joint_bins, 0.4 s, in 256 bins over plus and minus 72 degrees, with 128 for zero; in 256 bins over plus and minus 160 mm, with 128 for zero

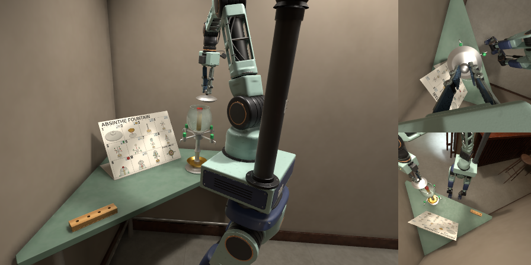R joints 21 21 -29 89 10 73 60, 392 -338 445, 1 -1 -100, -93 37 -1, 25. Torso joints 411. Base. Camera -226 706 658, 50 -80 -35, -84 -54 5

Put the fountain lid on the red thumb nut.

121 124 131 137 125 123 131 0 128 128 128 128
